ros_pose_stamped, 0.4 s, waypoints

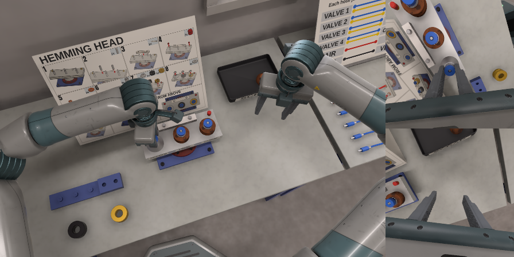R 537 -418 183, 0 0 -100, -43 -90 0, 70. L 550 -55 148, 0 -1 -100, -97 26 0, 26. Base. Camera 234 -95 959, 37 -9 -93, -24 -97 0
right_pose: {position: {x: 0.5375, y: -0.4180, z: 0.1829}, orientation: {x: -0.975, y: 0.223, z: 0.000, w: 0.001}}
right_gripper: {position: 0.0695}
left_pose: {position: {x: 0.5502, y: -0.0548, z: 0.1481}, orientation: {x: 0.608, y: -0.794, z: 0.001, w: 0.003}}
left_gripper: {position: 0.0264}
base: {forward: 0.0000, left: 0.0000, turn_left: 0.000}

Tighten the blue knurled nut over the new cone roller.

right_pose: {position: {x: 0.5378, y: -0.4176, z: 0.1831}, orientation: {x: -0.975, y: 0.222, z: -0.001, w: 0.000}}
left_pose: {position: {x: 0.5508, y: -0.0527, z: 0.1471}, orientation: {x: 0.181, y: -0.983, z: 0.003, w: 0.001}}
left_gripper: {position: 0.0205}
